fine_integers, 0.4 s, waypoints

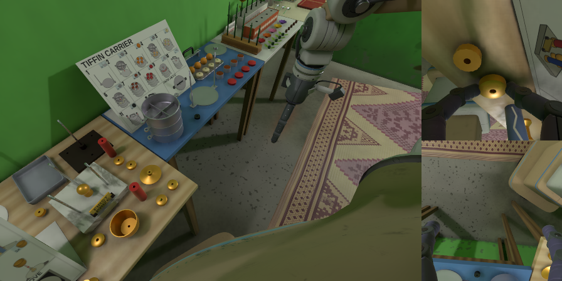R 300 -385 230, 0 1 -100, -49 87 1, 126, tips 0 -74 146, 0 74 147. L 157 370 16, 0 -37 -93, 100 -1 0, 29, tips 0 24 144, 0 -21 144. Base. Camera 83 -34 623, 52 -28 -81, -48 -88 0
30028,-38532,22976,8037,-30345,-103,12610,0,-7440,14611,0,7367,14673,15733,37004,1568,20190,20069,-3897,2858,0,2412,14449,0,-2106,14440,0,0,0

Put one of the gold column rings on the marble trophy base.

30027,-38572,22961,8037,-30348,-116,12610,0,-7436,14613,0,7361,14675,17550,36043,6364,20099,20075,-3886,1391,0,1665,14324,0,-1066,14207,22,-44,-14
